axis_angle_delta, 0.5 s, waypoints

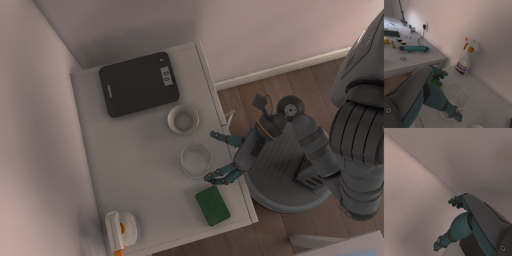R 536 14 365, 10 99 -8, 99 -10 -4, 96, tips 15 -12 123, 21 106 124, 4 106 125, -13 107 122, -28 104 102. L 277 279 130, 73 33 -60, 38 -92 -5, 96, tips 15 10 123, 21 -104 125, 4 -104 126, -13 -105 122, -28 -103 103. Camera 231 445 985, 14 -23 -96, -87 -49 -1

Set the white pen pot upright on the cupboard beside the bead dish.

right position: 0.1 0.0 0.0
left position: 2.7 1.2 3.5; rotation: 0.53 -0.84 0.10 0.2; gripper: 9.6; thumb: 0.0 0.1 0.0; index: 0.0 0.0 0.0; middle: 0.0 0.0 0.0; ring: 0.0 0.1 0.0; little: 0.0 0.1 0.0
